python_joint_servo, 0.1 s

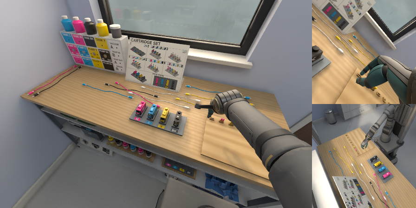R joints -21 -12 -5 120 -22 37 33, 444 86 110, 2 0 -100, 100 -6 2, 3, tips 13 28 105, 13 51 106, 6 36 61. Torso joints 380. Base. Camera 14 188 553, 65 25 -72, 36 -93 0
arm.servo_j([-0.371, -0.205, -0.084, 2.103, -0.381, 0.640, 0.579])
arm.gripper.move(0.003)
arm.move_thumb(0.013, 0.028, 0.105)
arm.move_index(0.013, 0.051, 0.106)
arm.move_middle(0.006, 0.036, 0.061)
torso.move(0.380)
base.move(0.000, 0.000, 0.000)

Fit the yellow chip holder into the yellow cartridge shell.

arm.servo_j([-0.326, -0.109, -0.293, 2.025, -0.184, 0.572, 0.230])
arm.gripper.move(0.004)
arm.move_middle(0.006, 0.036, 0.063)
